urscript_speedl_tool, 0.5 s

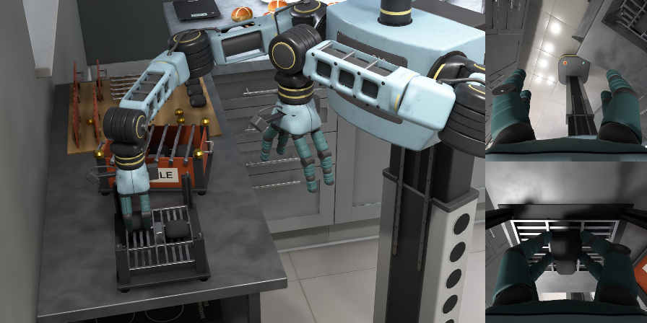R -253 869 1234, 0 100 0, -18 0 98, 36, tips 19 -26 130, 19 26 131, -19 26 131, -19 -26 131. L 69 664 1084, 0 100 0, -58 0 81, 112, tips 19 66 131, 19 -66 131, -19 -66 131, -19 66 131. Base. Camera 960, -2 51 86, 100 4 0

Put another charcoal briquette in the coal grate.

speedl(in_tool([-0.001, -0.002, 0.059, 0.00, 0.00, 0.02]), a=5) # right
rq_move(207) # right
set_thumb([0.000, 0.000, 0.000]) # right
set_index([0.000, 0.000, 0.000]) # right
set_middle([0.000, 0.000, 0.000]) # right
set_ring([0.000, 0.000, 0.000]) # right
speedl(in_tool([0.000, 0.000, 0.000, 0.00, 0.00, 0.00]), a=5) # left
rq_move(0) # left
set_thumb([0.000, 0.000, 0.000]) # left
set_index([0.000, 0.000, 0.000]) # left
set_middle([0.000, 0.000, 0.000]) # left
set_ring([0.000, 0.000, 0.000]) # left
set_base([0.000, 0.000, 0.000])
